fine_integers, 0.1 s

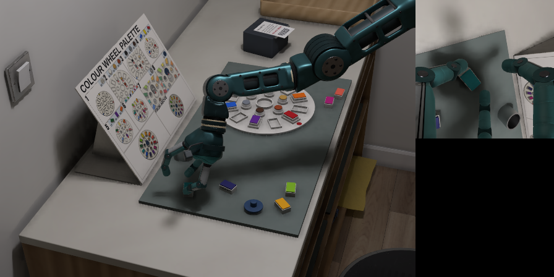R 621 374 60, 50 16 -85, 67 -70 26, 58, tips 0 -37 153, 32 19 152, -32 19 152. Base. Camera 104 1583 1121, 28 -76 -58, -94 -33 -3
62140,37354,6002,27113,11991,8403,5781,0,-3724,15270,3218,1858,15227,-3223,1861,15234,0,0,0

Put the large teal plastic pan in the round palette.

62017,36880,4791,27108,11994,8427,5760,0,-3732,15268,3269,1894,15275,-3195,1829,15223,7,1,1
